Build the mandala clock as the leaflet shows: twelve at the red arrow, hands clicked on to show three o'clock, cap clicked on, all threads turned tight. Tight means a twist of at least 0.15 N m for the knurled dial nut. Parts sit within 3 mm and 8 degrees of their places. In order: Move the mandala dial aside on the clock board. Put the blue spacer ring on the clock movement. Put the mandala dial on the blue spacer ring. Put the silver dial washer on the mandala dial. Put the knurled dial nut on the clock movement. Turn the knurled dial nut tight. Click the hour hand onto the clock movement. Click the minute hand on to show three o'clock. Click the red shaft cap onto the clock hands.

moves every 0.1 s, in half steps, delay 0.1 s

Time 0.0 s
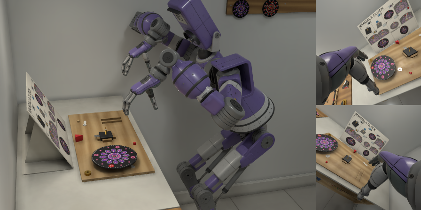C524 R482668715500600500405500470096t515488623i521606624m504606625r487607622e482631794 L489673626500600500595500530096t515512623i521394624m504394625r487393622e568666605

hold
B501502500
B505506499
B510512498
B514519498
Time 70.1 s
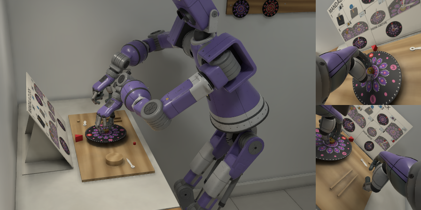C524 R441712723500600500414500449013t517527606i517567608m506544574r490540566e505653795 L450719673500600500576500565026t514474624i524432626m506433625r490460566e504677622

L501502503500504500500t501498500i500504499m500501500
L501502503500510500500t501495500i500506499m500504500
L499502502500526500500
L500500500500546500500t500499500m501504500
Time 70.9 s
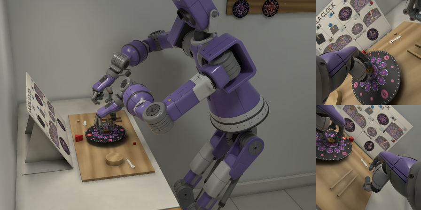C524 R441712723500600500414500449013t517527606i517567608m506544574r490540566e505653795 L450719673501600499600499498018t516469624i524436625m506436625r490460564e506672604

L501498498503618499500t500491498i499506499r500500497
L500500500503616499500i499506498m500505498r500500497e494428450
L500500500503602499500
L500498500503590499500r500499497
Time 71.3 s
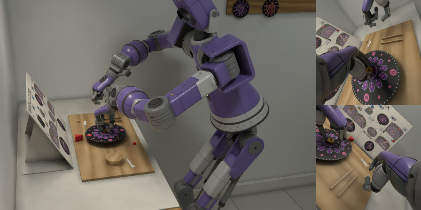C524 R441712722500600500414500449013t517527606i517567608m506544574r490540566e506653795 L450719673500600499568499427017t515468624i524437625m506437625r490460561e506659593

L498498499503584499500
L498498499503584499500
L498500499500584500500r500499498
L499500502500594500500
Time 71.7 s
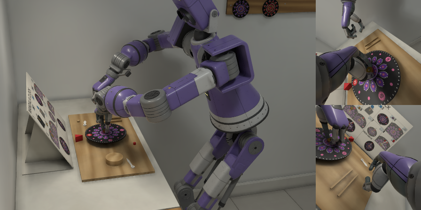C524 R441712723500600500414500449013t517527606i517567608m506544574r490540566e506653795 L450719673500600499514499401017t516469624i524437625m506437624r490458558e502657598

L499498502500602500500
L499498502503602499500t499491498r500499498
L501498503501592498500
L501498503500562500500t499495499i499503500m500502500r500499500e473482571
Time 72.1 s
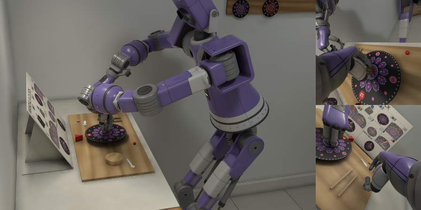C524 R441712723500600500414500449013t517527606i517567608m506544574r490540566e505653795 L450719673501600501454501411017t515469624i524437625m506437624r490457556e496658612

L502498501499526502500t500499500i500499500m500499500r500501501
L501498498497492501500t500500499
L500498500498466499500t500501500i500498500m500498500
L500500500500440500500t500502500i500497500m500498500
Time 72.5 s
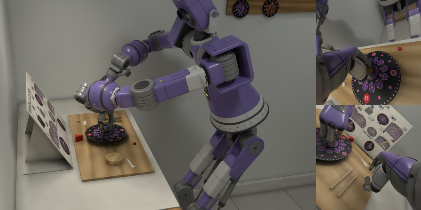C524 R441712723500600500414500449013t517527606i517567608m506544574r490540566e505653795 L450719673500600500447500415021t515471624i524436625m506435625r490458557e494657617

L499502497499410502500
L501500498499398502500i500499500e542498402
L501498498500404500500t501501500r500500502
L500498500502410501500t500501500i500499500r500501505
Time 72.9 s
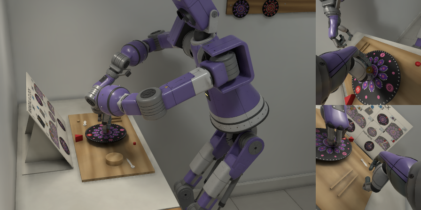C524 R441712722500600500414500449013t517527606i517567608m506544574r490540566e505653795 L450719673500600499501499400024t515472624i524434625m506434625r490458557e499658603

L502502501502416501500m500499500r500501505
L502500501502420501500r500501504
L502498501502420501500t500501500r500501503e515514484
L501500503502414501500r500501503
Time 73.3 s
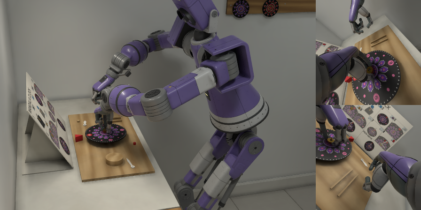C524 R441712723500600500414500449013t517527606i517567608m506544574r490540566e505653795 L450719673501600499563499422026t515473624i524433625m506433625r490460563e504655593

L499500502500408500500r500500503
L497498501499400502500
L497500501499390502500e493552555
L500502500499384502500
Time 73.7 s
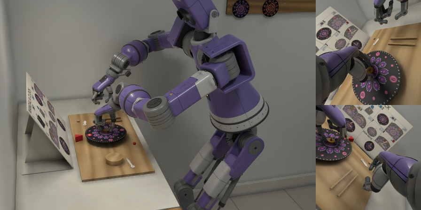C524 R441712723500600500414500449013t517527606i517567608m506544574r490540566e505653795 L450719673501600500596500471026t515474624i524433625m506433625r490460566e506663596

L500500500497382501500m501500500
L500502500498392499500e481534596
L502502501498408499500
L502502501496438499500t500495500i500504500m500504500
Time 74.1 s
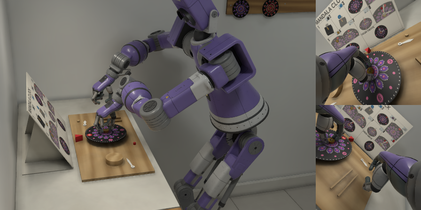C524 R441712723500600500414500449013t517527606i517567608m506544574r490540566e505653795 L450719673499600502584500554026t515474624i524433625m507433625r490460566e502674617

L502502501496476499500
L503502499498508499500t500495500i500504500m500504500
L501502498498534499500t500498499i499500500m499500500
L501502498500562500500t500494498i499501499m500502499r500500498e506480442
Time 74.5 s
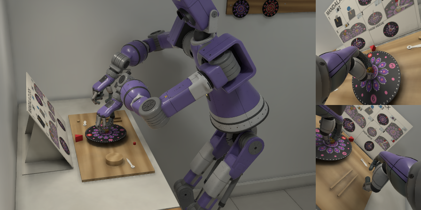C524 R441712723500600500414500449013t517527606i517567608m506544574r490540566e505653795 L450719673500600500584500555019t516470625i524436625m506436625r490460566e502674618

L501502498501590498500t500490497i499504499m500504498r500500497
L501500498501608498500i500504499r500500497
L501500498500614500500t499490497i500505499m500505498r500500497e517454410
L501500498500618500500r500500497
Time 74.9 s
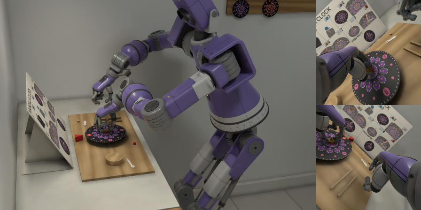C524 R441712722500600500414500449013t517527606i517567608m506544574r490540566e505653795 L450719673500600499599500488017t516469624i524437625m506436625r490460562e505667601

L501502498501620498500r500500497
L501500498503610499500r500499497e490428466
L499500497503594499500r500499497
L496500499503582499500
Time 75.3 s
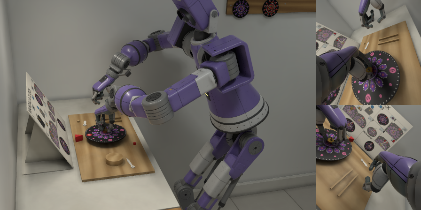C524 R441712723500600500414500449013t517527606i517567608m506544574r490540566e505653795 L450719673500600499569499427017t515468624i524437625m507436625r490459559e505657593

L496500499501578498500t500491498r500499498
L498500499501578498500
L497500501503580499500
L497500501503588499500
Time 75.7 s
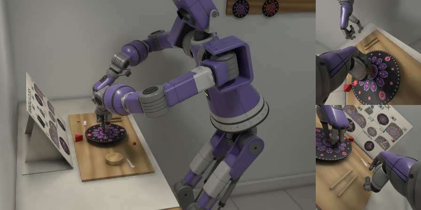C524 R441712723500600500414500449013t517527606i517567608m506544574r490540566e505653795 L450719673500600499512499401017t516469624i524437625m507436625r490458556e500654598

L499500502500602500500
L499500502500604500500
L499498502501590498500r500499499
L501498503501560498500t499496499i500502499m500502499
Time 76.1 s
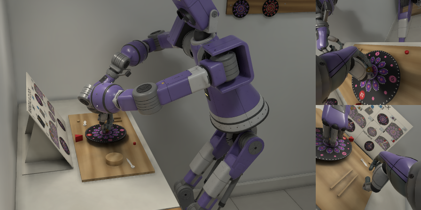C524 R441712723500600500414500449013t517527606i517567608m506544574r490540566e505653795 L450719673500600500447500415017t516469624i524437625m507436625r490457556e494656616

L501498503501522498500t500501500i500499500m500499500r500501500
L501500503500488500500r500501501
L501498503500464500500t500501500i500498500m500498500
L500500500498438499500t500501500i500497500m500498500e522502429
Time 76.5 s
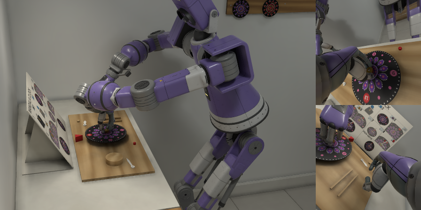C524 R441712722500600500414500449013t517527606i517567608m506544574r490540566e505653795 L450719673500600500444500417020t516471624i524436625m507435625r490458556e493656619

L500500500498408499500i500498500m500499500
L501500498500398500500
L503498499502402501500t500502500i500499500r500501504e534484421
L500498500502410501500
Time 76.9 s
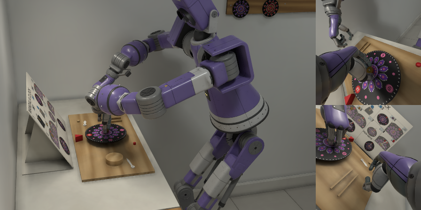C524 R441712722500600500414500449013t517527606i517567608m506544574r490540566e505653795 L450719673500600499502499400023t516472624i524434625m507433625r490458557e499656603

L500498500502416501500m500499500r500501505
L502500501502422501500t499501500r500501505e516496472
L502500501502424501500
L502502501502416501500r500500503
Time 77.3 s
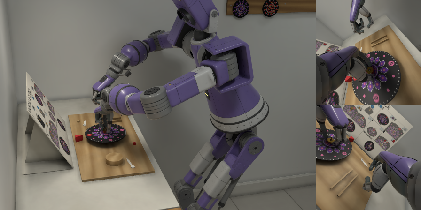C524 R441712723500600500414500449013t517527606i517567608m506544574r490540566e505653795 L450719673501600499563499422026t515473624i524433625m507433625r490460564e504654593

L499500502499408502500
L497498501499400502500
L497498501499390502500r500500501e491552555
L498500499499386502500
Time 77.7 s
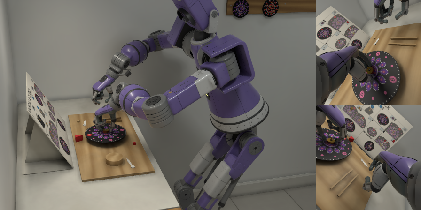C524 R441712723500600500414500449013t517527606i517567608m506544574r490540566e505653795 L450719673500600500598500481026t515474624i524433625m507433625r490460566e504664599

L499502502500384500500e480544593
L502502501498394499500
L502502501496408499500
L502502501496434499500
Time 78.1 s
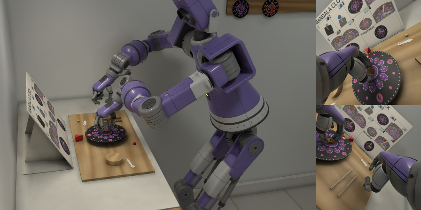C524 R441712723500600500414500449013t517527606i517567608m506544574r490540566e505653795 L450719673500600501588500547026t515474624i524433625m507433625r490460566e502670612

L502502501498468499500
hold
L501502498498500499500
hold
